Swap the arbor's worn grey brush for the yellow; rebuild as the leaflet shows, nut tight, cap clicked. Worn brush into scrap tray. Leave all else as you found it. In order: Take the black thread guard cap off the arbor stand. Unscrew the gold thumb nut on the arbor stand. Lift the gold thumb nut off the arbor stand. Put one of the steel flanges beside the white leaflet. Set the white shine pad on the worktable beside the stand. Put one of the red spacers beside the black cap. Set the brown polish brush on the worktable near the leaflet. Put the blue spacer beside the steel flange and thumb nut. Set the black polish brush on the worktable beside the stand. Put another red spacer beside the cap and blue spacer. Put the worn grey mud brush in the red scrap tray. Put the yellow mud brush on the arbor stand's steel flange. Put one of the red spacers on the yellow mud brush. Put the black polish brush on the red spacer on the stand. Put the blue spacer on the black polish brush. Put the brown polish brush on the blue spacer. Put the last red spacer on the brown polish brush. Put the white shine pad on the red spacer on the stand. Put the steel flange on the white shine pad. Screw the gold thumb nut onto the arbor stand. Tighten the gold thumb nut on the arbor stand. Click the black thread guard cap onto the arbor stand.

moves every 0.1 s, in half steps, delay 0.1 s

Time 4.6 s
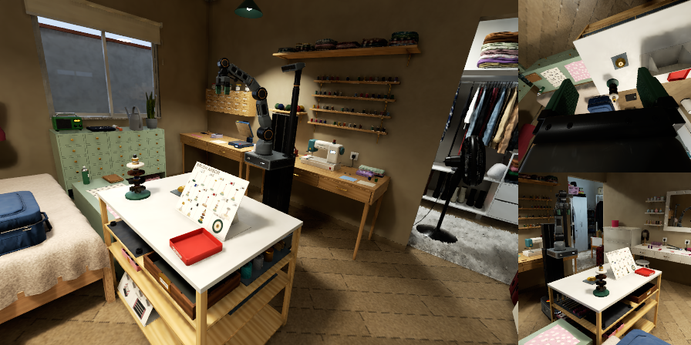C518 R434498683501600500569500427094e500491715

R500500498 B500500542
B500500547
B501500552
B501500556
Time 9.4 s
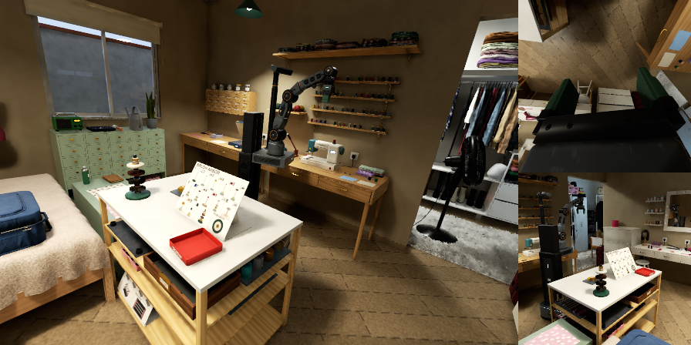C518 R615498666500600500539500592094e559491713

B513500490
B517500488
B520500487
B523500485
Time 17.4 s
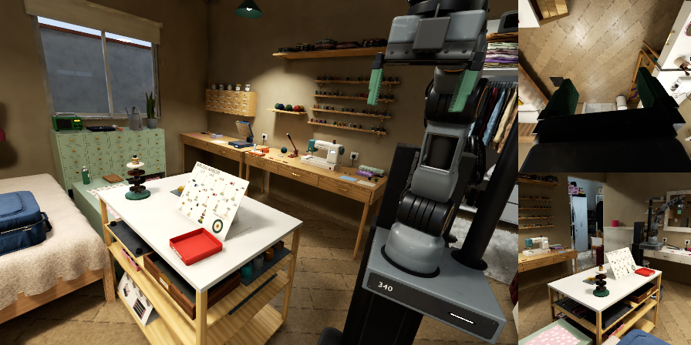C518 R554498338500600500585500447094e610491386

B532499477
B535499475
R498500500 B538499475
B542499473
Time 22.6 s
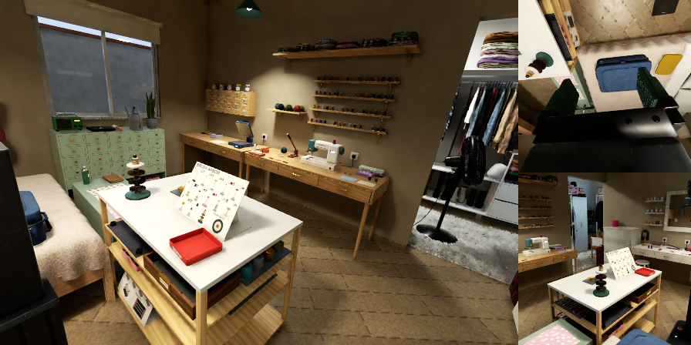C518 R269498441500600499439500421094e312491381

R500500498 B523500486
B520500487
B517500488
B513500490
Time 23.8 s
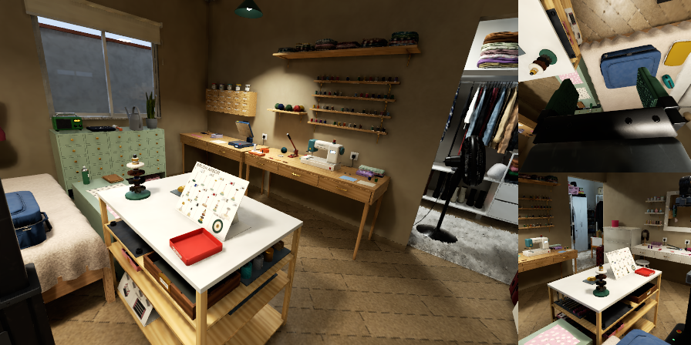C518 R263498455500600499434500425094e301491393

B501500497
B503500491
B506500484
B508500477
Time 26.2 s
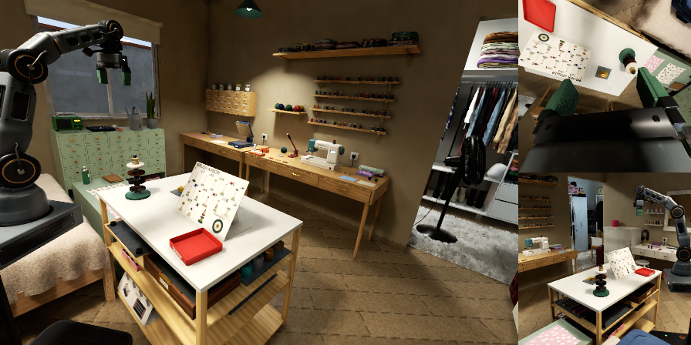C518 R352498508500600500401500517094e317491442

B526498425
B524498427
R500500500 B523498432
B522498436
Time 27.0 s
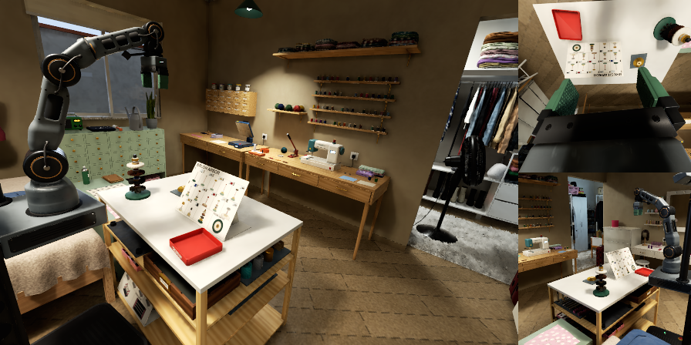C518 R395498501499600500417500555094e337491454

B513498462
B511498467
B509499473
R500500502 B506499480
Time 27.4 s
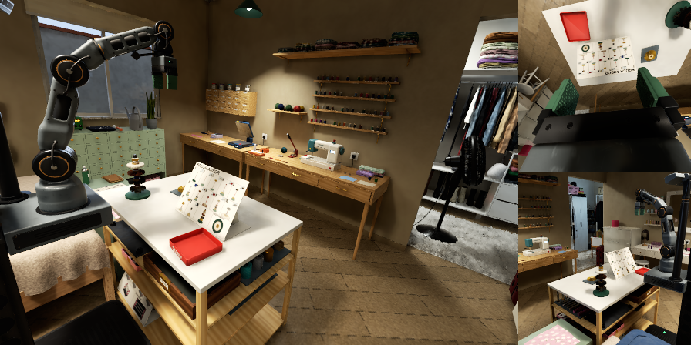C518 R406498496499600500424500564094e344491456

B504499485
R498498500 B502499490
hold
R498500500
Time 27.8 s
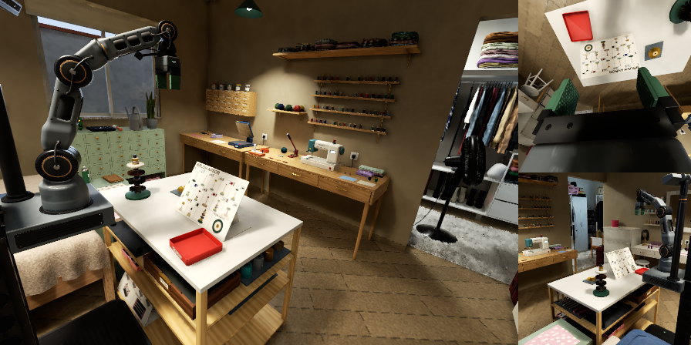C518 R409498494499600500426500567094e346491457

hold
hold
hold
R482518518500496500460 B500500500
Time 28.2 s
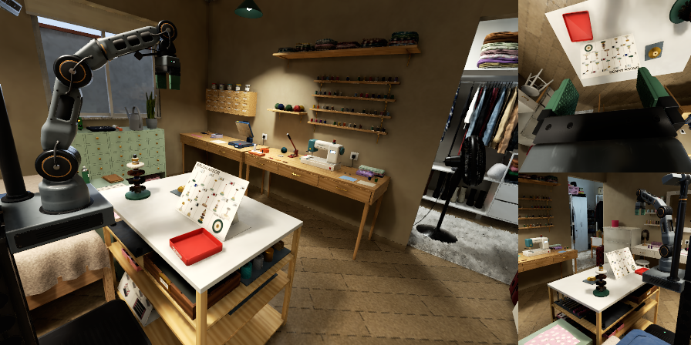C518 R409498494499600500426500567094e346491457

R463538540500490500460
R449548553500486500460
R445554557500486500460
R443558559500486500461
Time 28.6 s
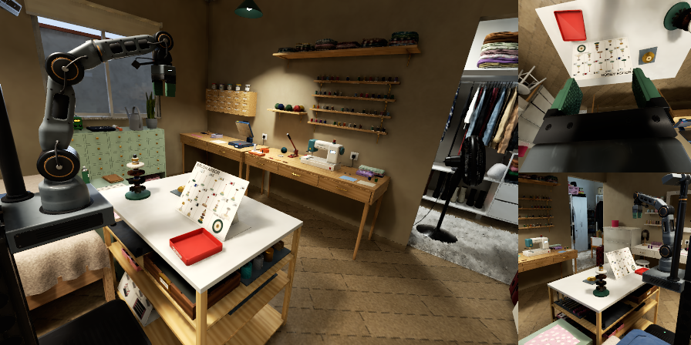C518 R400507503500600499421500561076e340490455

R441558561502484500500
R441556563502484500500
R441556561500486500500
R441558561500486502500
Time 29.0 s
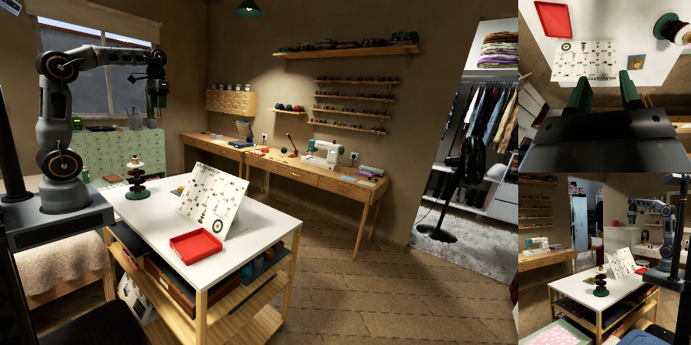C518 R387520517500600499414500552042e335489454

R441558561502484502500
R443558561502484500500
R443558561502486500500
R441560563500486500500
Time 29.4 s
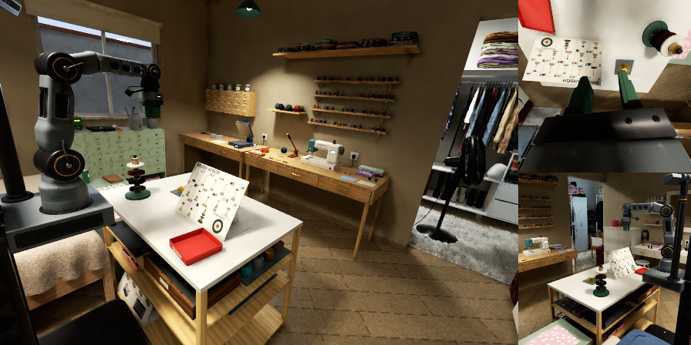C518 R374533531500600499409500541042e334489456

R441560563500484500500
R443558563502484502500
R443558561502484502500
R441558561500486500500
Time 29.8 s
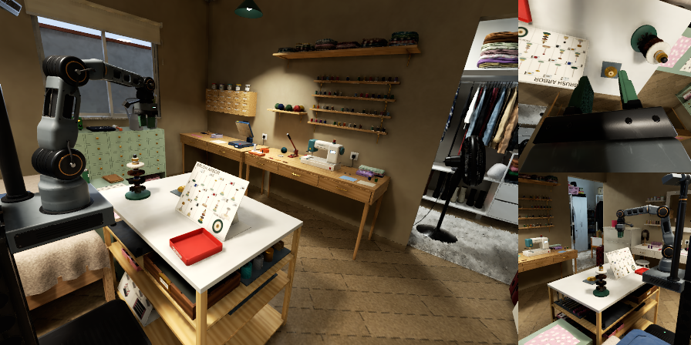C518 R362546545500600500405500530042e335490463

R441558563500486500500
R441560565502484500500
R443560563502484502500
R443558563502486502500
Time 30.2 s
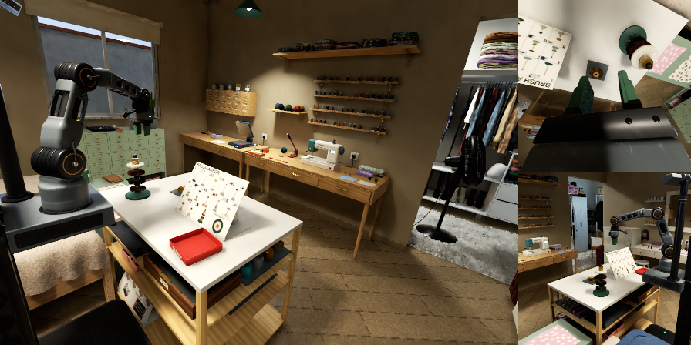C518 R348560559500600499402500519042e334494475

R443558563502486500500
R441558563500484500500
R441558563500484500500
R443560563502484500500
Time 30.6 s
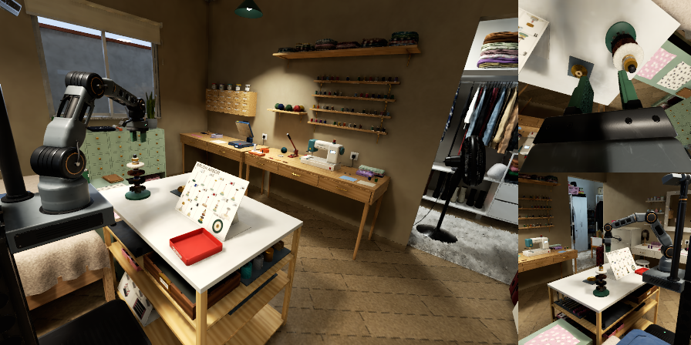C518 R335573572500600499400500507042e331501489

R445558561502486500500
R453546549502488502500
R468534538502492502500
R484518520502496500500
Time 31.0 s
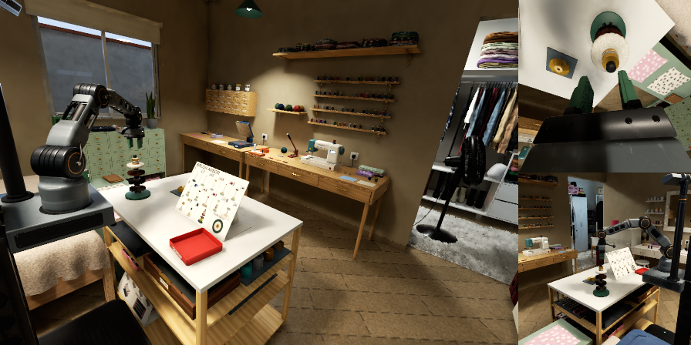C518 R324584584500600500400500497042e327511502

R494506508500498500500
hold
hold
hold
R502500500
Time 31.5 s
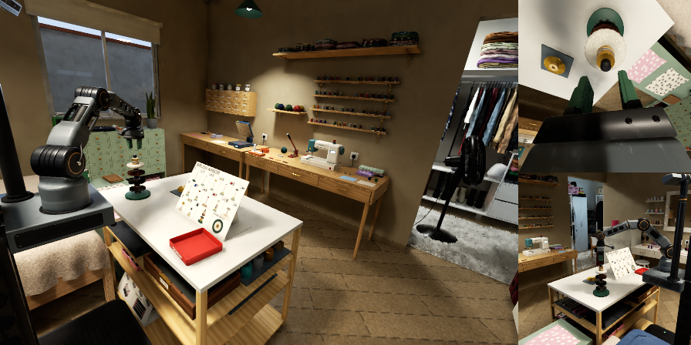C518 R323586586500600500400500496042e326514504

hold
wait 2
R498528496
R496554494
R496558496
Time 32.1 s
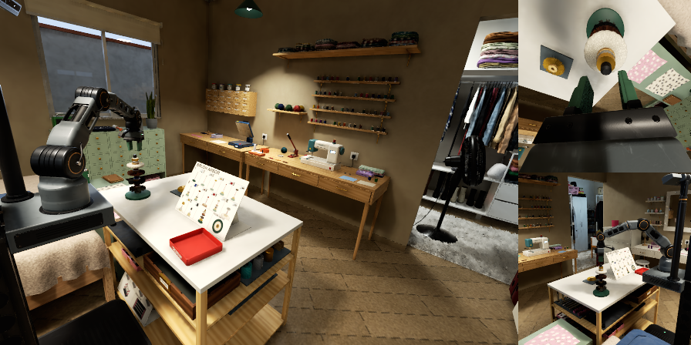C518 R323590585500600500400500496042e326514505

R498546498
R500526498
R500508498
hold
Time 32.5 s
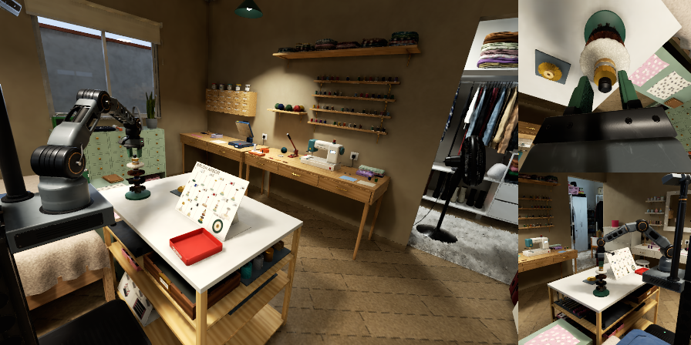C518 R322598585500600500400500496042e326516507

R500498500500500500460
R500500500500500500460
R500500500500500500460
R500500500500500500464
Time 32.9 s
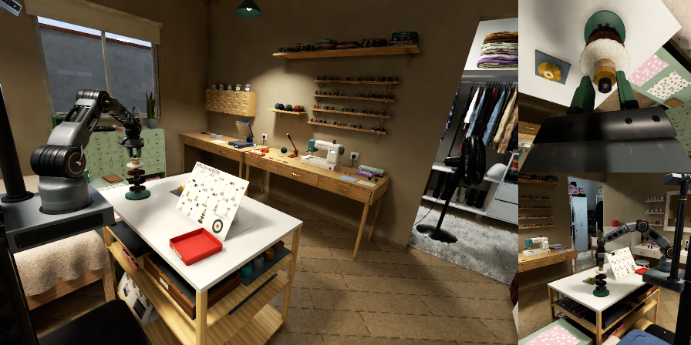C518 R322598585500600500400500496032e326516507

hold
hold
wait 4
R500492500
R500486500
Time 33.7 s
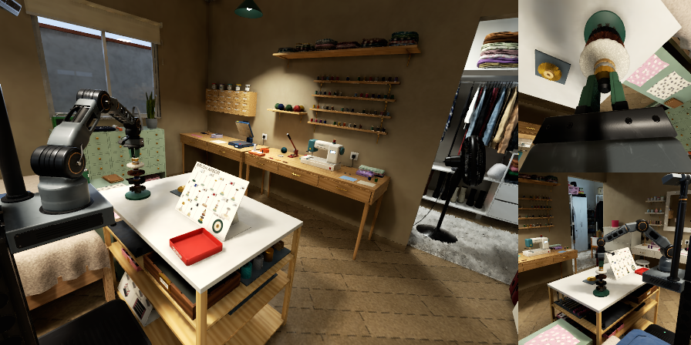C518 R322598585500600500400500496019e326516507

R500480500
R500482498
R500480500
R500478500
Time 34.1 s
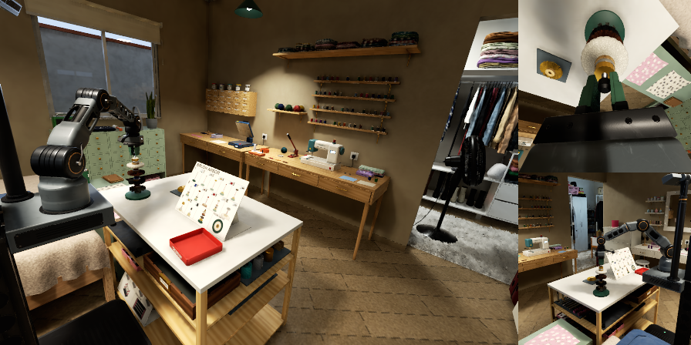C518 R322594585500600500400500496019e326515506

R502484500
hold
R500500500
hold
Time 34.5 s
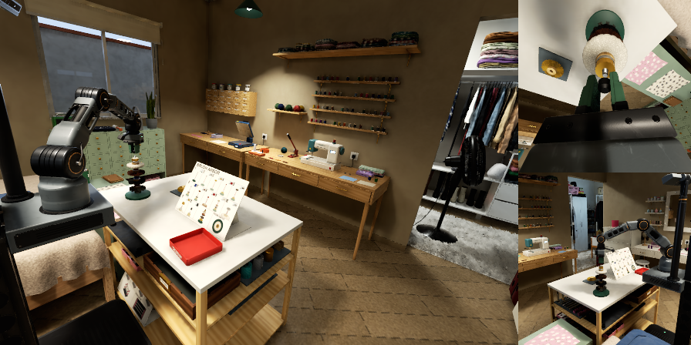C518 R322592585500600500400500496019e326514505

hold
hold
R528500482500506500500
R558500465500514500500
R579500451500518500500
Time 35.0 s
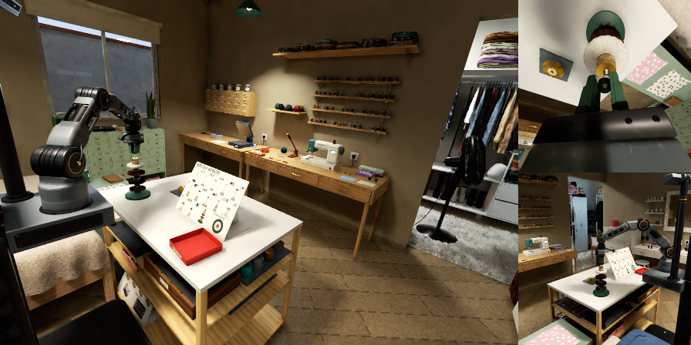C518 R325592584500600500400500498019e327513504

R585508447500520500500
R581532451500524500500
R569558459500528500500
R548580473500528500500
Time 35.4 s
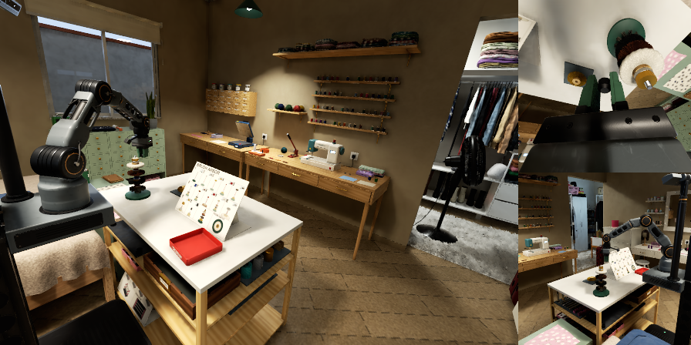C518 R342595572500600500401500514019e334507497

R526596484500526498500
R512604492500522498500
R504606498500522500500
R500606500500522500500
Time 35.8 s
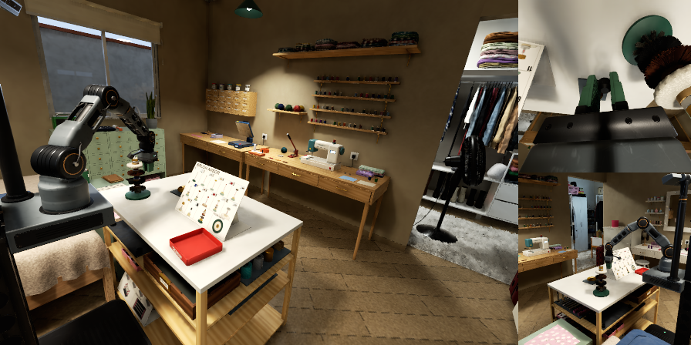C518 R349615568500600500406500533019e338512503

R500606500500520500500
R500606500500518500500
R500604500502518500500
R500598500502514500500
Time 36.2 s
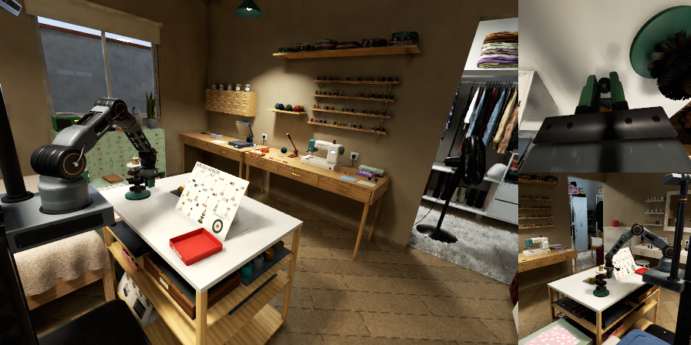C518 R349640568500600499412501548019e340526513

R500588502
R500566500500502500500
R500540500
R500516500
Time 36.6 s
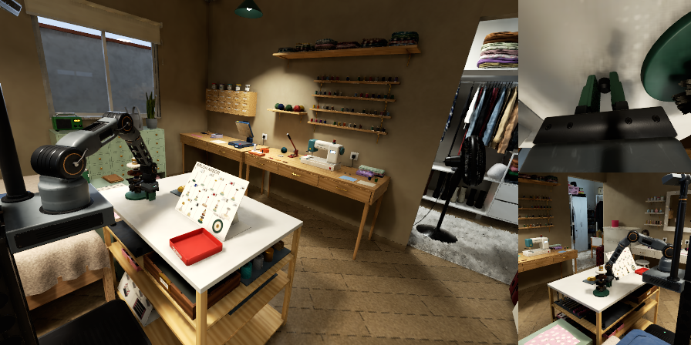C518 R349659568500600499416500554019e341540519

hold
hold
R500504500500500500519
hold
hold
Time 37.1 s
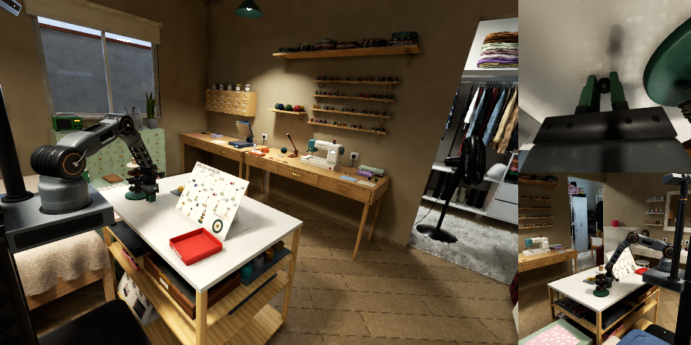C518 R349660568500600500416500554019e341541520

hold
hold
hold
hold
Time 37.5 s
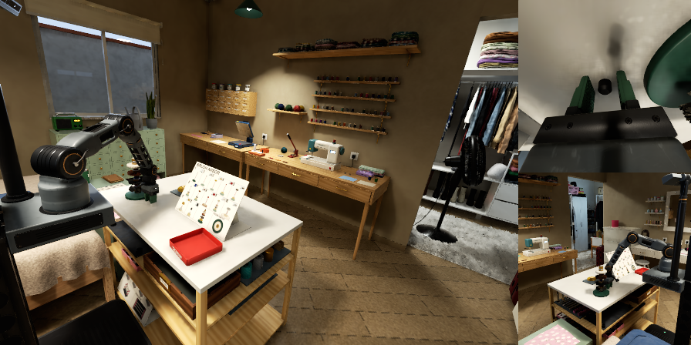C518 R349661568500600500416500554038e341542520

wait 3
R500468500500498500518
R500436500
R500414498500492500500
R500404498500484500500
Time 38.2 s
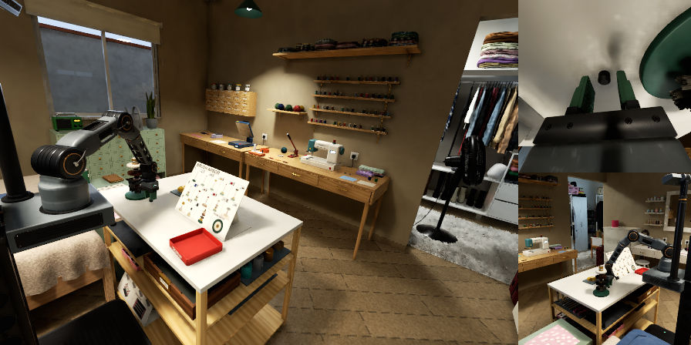C518 R349654568500600500415500553038e341536518

R500398500500482500500
R500398500500482500500
R500398500498480500500
R500398498498480500500
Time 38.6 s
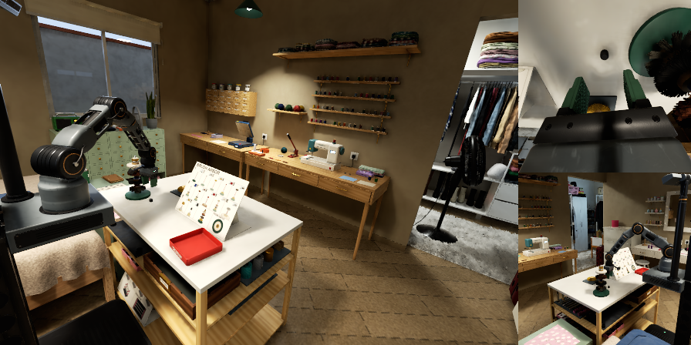C518 R349632568500600501409500542056e339521509

R498400500500480500500
R494400504500480500500
R484402510498478500500
R472408518498476500500
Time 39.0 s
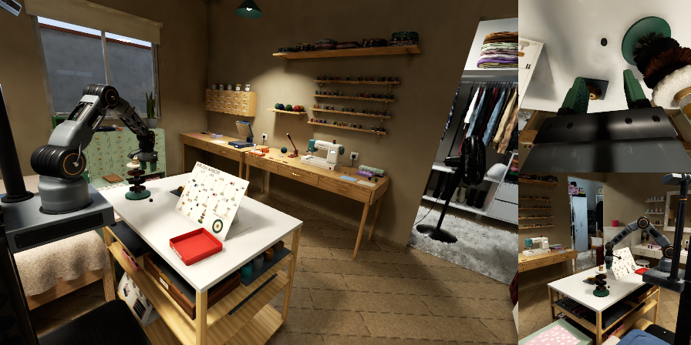C518 R349609568500600500404500527056e337510500

R452430531500476500500
R431452543500476500500
R419476551498478500500
R417492551500482500500
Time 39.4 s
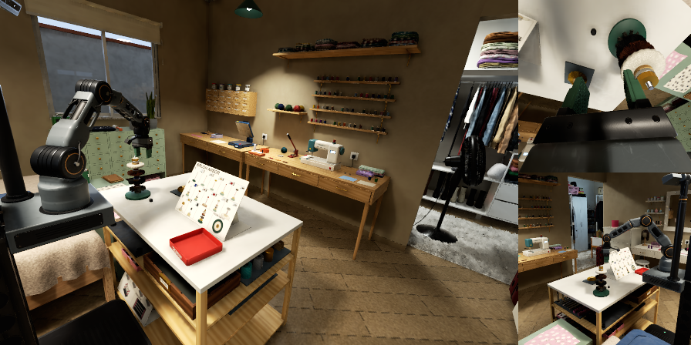C518 R338593575500600500400500508056e332507498

R431502541500486500500
R452502529500488500500
R474500518
hold
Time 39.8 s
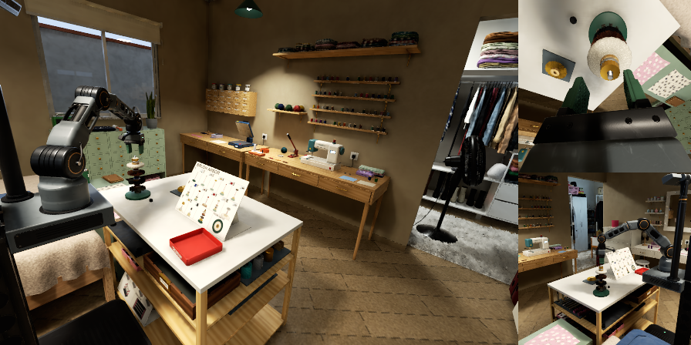C518 R324592584501600499400501496056e326514504

hold
hold
R500500500
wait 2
R500526500
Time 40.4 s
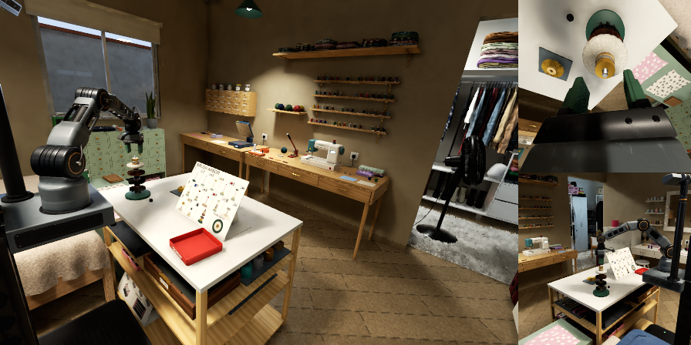C518 R322592585501600500400501496056e326514505

R500550500
R500554500
R500542500
R500524500
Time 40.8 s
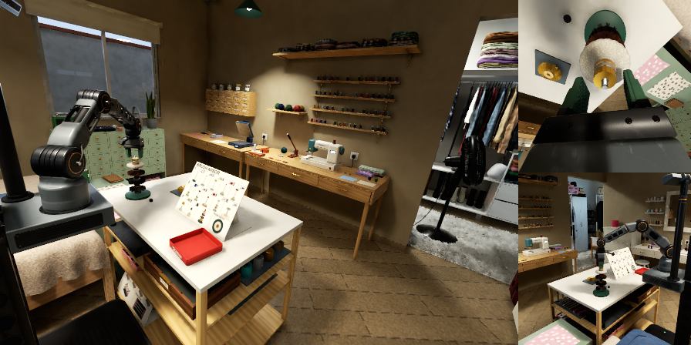C518 R322600585501600500400500496056e326517507

hold
hold
R500498498500500502460
R500500500500500502460
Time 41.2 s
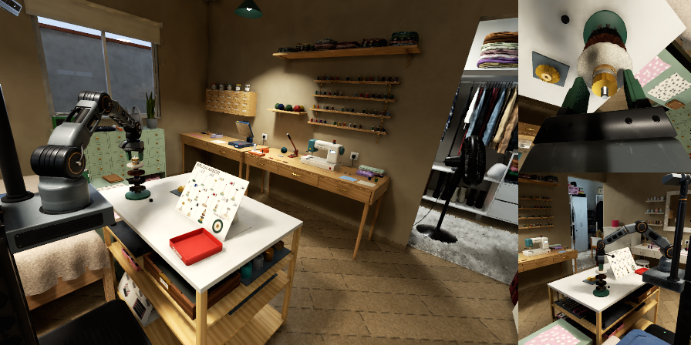C518 R322603585501600500400501496056e326518508

R500500500500500500460
R500500500500500500460
R500498500500500500460
R500498500500500500465
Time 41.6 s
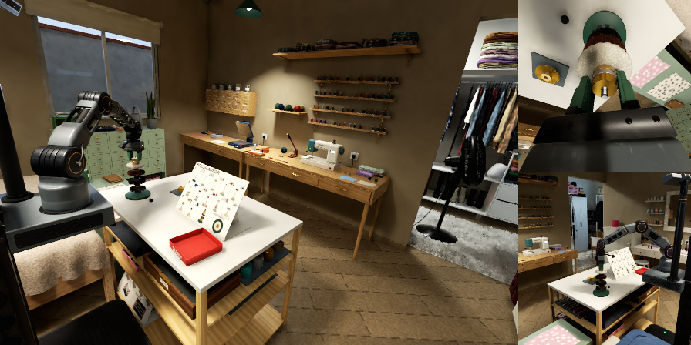C518 R322603585500600500400500496035e326518508

hold
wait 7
R500496500500454500500
R500496500500406500500
R500496500500392500500
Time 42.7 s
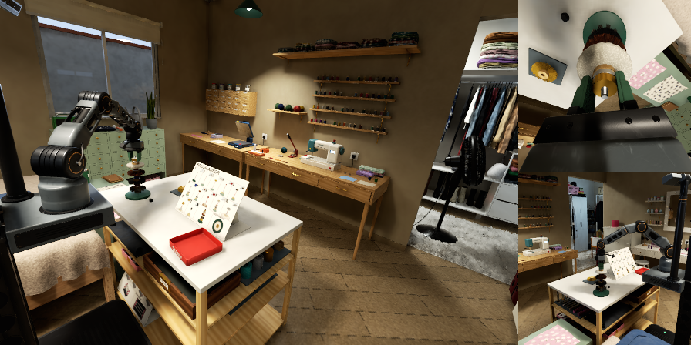C518 R322603585500600500402500481035e326518508

R500496500500392500500
R500496500500392500500
R500496500500392500500
R500496500500392500500
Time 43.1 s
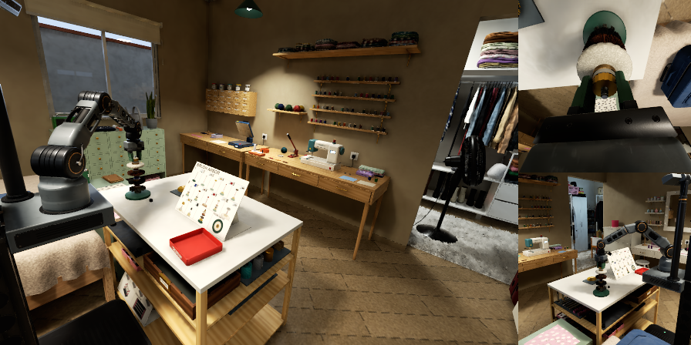C518 R322603585500600499448499415034e326518508

R500496500500392500500
R500496500500392500500
R500496500500392500500
R500496500500390500500
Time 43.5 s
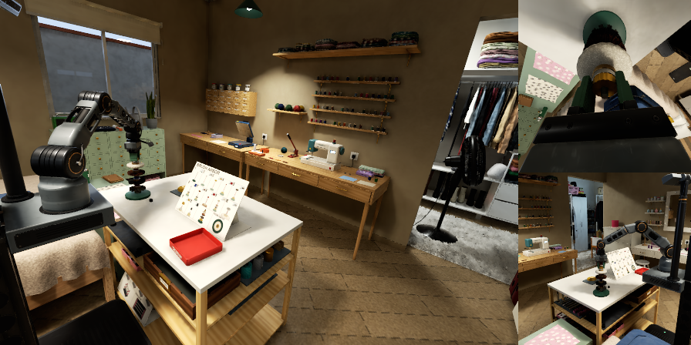C518 R322603585500600499528500404034e326518508

R500496500500392500500
R500496500500392500500
R500496500502400500500
R500498500502438500500
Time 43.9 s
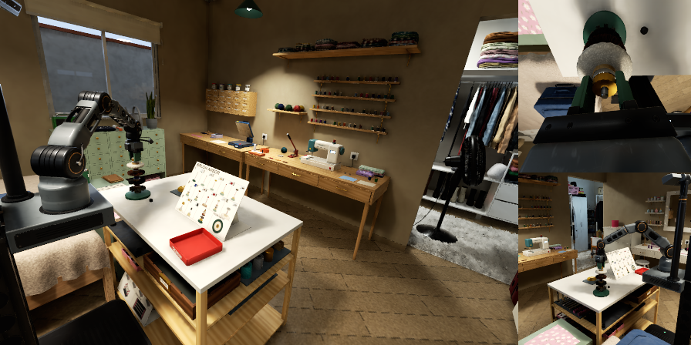C518 R322603585500600499590500457034e326518508

hold
hold
R500498500500500500500
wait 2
R500498500500500500510
R500498500500500500508
hold
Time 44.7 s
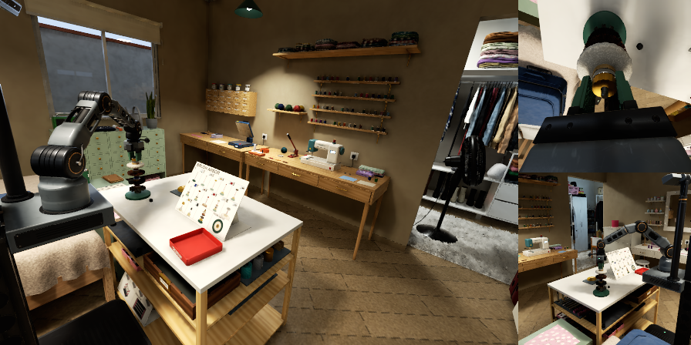C518 R322603585500600500599500483034e326518508

hold
hold
hold
R500500500500508500500
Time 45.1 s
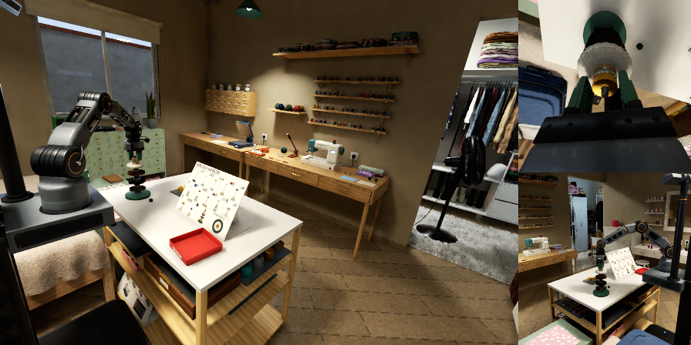C518 R322603585500600500599500483042e326518508

R500500500500546500500
R500500498500586500500
R500500498500604500500
R500498500500608500500
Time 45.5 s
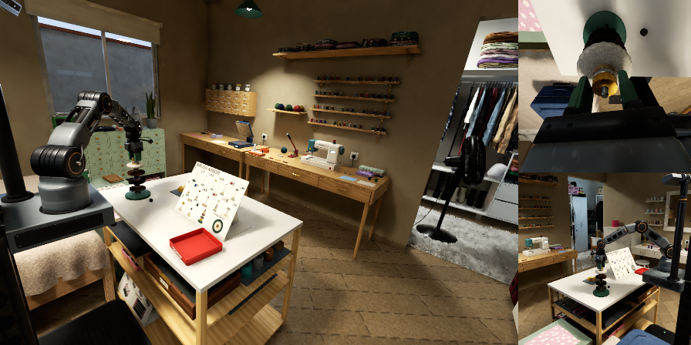C518 R322603585500600500581500442042e326518508

R500500500500608500500
R500500500500608500500
R500500500500608500500
R500500500500608500500
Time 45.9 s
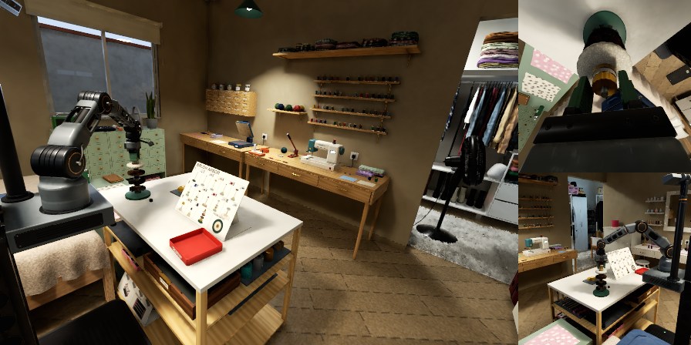C518 R322603585500600500511500401042e326518508

R500500500500608500500
R500500500500608500500
R500500500500608500500
R500500500502608500500
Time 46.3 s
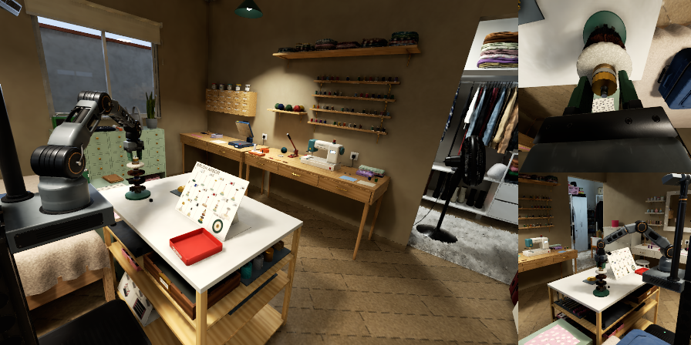C518 R322603585500600500434500425042e326518508

R500500500502608500500
R500498500500608502500
R500500500500608502500
R502500500500608500500
